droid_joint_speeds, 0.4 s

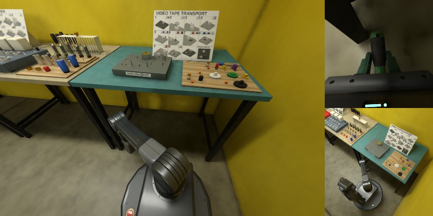R joints -54 105 69 -15 -29 3, 412 435 53, 22 53 -82, 92 -38 0, 33. Torso joints 84. Base. Head 8 43. Camera -87 14 1130, 72 10 -69, 14 -99 0

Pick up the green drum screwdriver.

[-0.20, -0.26, 0.54, 0.16, -0.08, -0.04, 1.00, 0.000, 0.000, 0.000, 0.000, 0.00, 0.00]
